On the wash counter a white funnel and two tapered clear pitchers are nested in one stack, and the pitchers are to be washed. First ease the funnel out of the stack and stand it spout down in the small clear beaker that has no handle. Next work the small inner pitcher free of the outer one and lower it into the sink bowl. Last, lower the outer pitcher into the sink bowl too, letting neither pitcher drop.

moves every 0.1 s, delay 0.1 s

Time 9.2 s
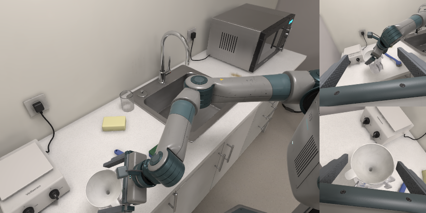C541 R453658335429568516496473596128e532613403 L506605278444522580583506556128e574667205

R491508503
hold
R499501501500500500500
hold
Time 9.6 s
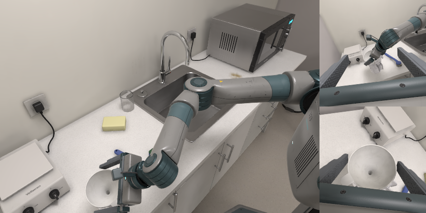C541 R449661336428568516496473596128e532615403 L506605278444522580583506556128e574667205

hold
R502499501500500500479
hold
hold
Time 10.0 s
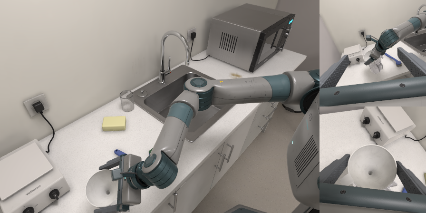C541 R449661336428568516496472596112e532615403 L506605278444522580583506556128e574667205

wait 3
R501498500
R501495500
R501491500
R502483501
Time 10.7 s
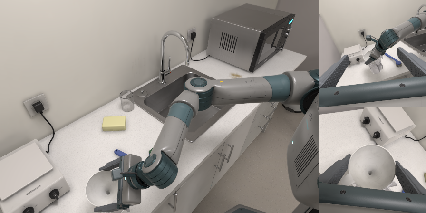C541 R449661336428568516496472596109e532615403 L506605278444522580583506556128e574667205

R502475501
R502464501
R501456501
R501451501
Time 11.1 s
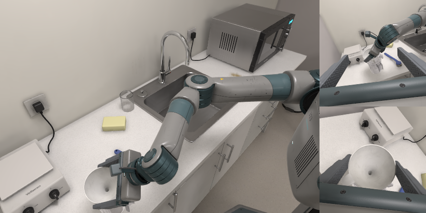C541 R449655336428568516496472596109e532612403 L506605278444522580583506556128e574667205

R502449500
R502455500
R502465501
R502478501
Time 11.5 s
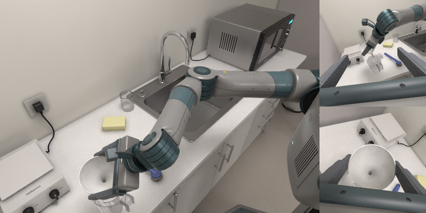C541 R449640336428568516496472596109e532603402 L506605278444522580583506556128e574667205

hold
hold
hold
hold
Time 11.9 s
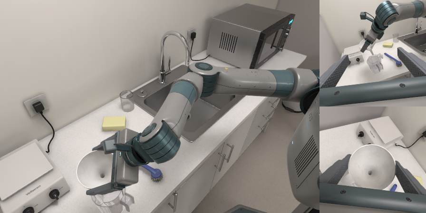C541 R449634336428568516496472596109e533600402 L506605278444522580583506556128e574667205

R502499509
R501500520499501500500
R501501537498503500500
R501502551497504501500
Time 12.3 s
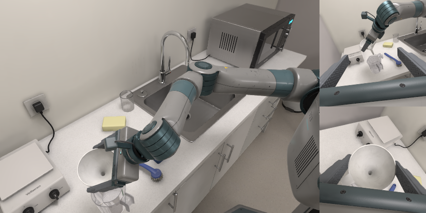C541 R449635338428568516496473596109e533600404 L507605278444522580583506556128e574667205

R501502562497505501500
R501502568496506501500
R501502571496506500500
R501503572496506500500
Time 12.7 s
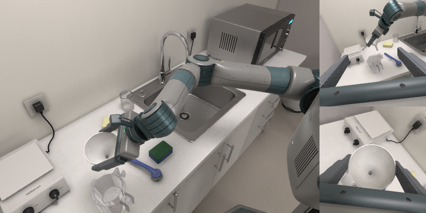C541 R449636357429568518502477597109e533602419 L506605278444522580583506556128e574667205

R501503572496506500500
R501503572496506500500
R501503572496506501500
R501503573496506501500
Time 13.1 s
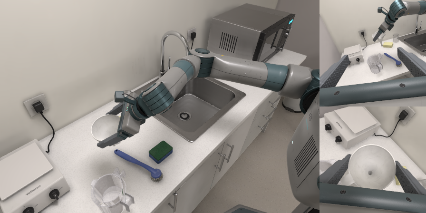C541 R449637380430569519508481598109e537604438 L506605278444522580583506556128e574667205

R501503573496506501500
R502503573497506500500
R501502572497506500500
R501502572496507500500
